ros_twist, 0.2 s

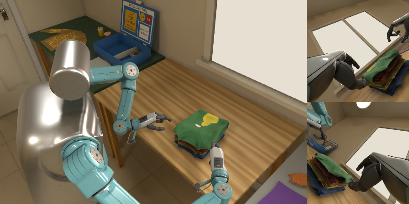R 590 -174 117, 39 72 -57, 27 51 82, 26, tips 15 18 124, 15 76 125, 6 44 74. L 470 64 110, 81 -12 -57, -57 8 -82, 27, tips 15 -18 124, 15 -76 126, 6 -43 74. Base. Camera 157 -759 989, 23 73 -64, 93 -35 -7

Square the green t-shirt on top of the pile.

right_twist: {linear: {x: 0.008, y: 0.017, z: -0.049}, angular: {x: 0.00, y: 0.00, z: 0.00}}
right_gripper: {position: 0.027}
right_thumb: {thumb_x: 0.000, thumb_y: 0.000, thumb_z: 0.000}
right_index: {index_x: 0.000, index_y: 0.000, index_z: 0.000}
right_middle: {middle_x: 0.000, middle_y: 0.000, middle_z: 0.000}
left_twist: {linear: {x: 0.022, y: 0.001, z: -0.052}, angular: {x: 0.00, y: 0.00, z: 0.00}}
left_gripper: {position: 0.027}
left_thumb: {thumb_x: 0.000, thumb_y: 0.000, thumb_z: 0.000}
left_index: {index_x: 0.000, index_y: 0.000, index_z: 0.000}
left_middle: {middle_x: 0.000, middle_y: 0.000, middle_z: 0.000}
cmd_vel: {linear: {x: 0.000, y: 0.000}, angular: {z: 0.00}}
